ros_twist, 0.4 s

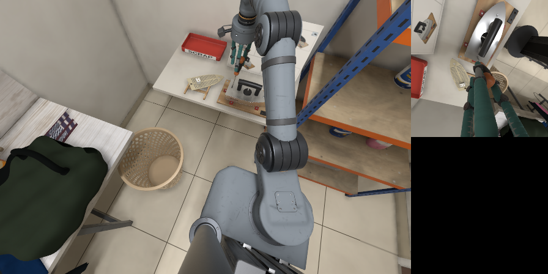R 630 278 221, 0 0 -100, -37 -93 0, 38. Base. Camera -7 189 810, 37 15 -92, 36 -93 0

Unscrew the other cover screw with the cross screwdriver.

twist: {linear: {x: -0.001, y: 0.008, z: 0.000}, angular: {x: 0.01, y: 0.01, z: 2.17}}
gripper: {position: 0.024}
cmd_vel: {linear: {x: 0.000, y: 0.000}, angular: {z: 0.000}}
